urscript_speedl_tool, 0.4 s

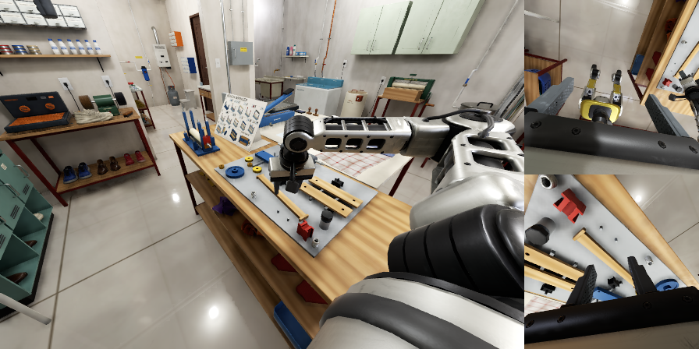R 73 337 414, -1 96 29, -100 1 -10, 49. L -245 -41 180, 0 100 0, 77 0 64, 110. Base. Head -40 34. Camera 490, 0 56 83, 100 0 0

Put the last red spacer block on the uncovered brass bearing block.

speedl(in_tool([0.099, -0.070, 0.039, -0.11, 0.36, -0.58]), a=5) # right
rq_move(142) # right
speedl(in_tool([0.000, 0.000, 0.000, 0.00, 0.00, 0.00]), a=5) # left
rq_move(0) # left
set_base([0.000, 0.000, 0.000])
set_head([0.00, 0.00])
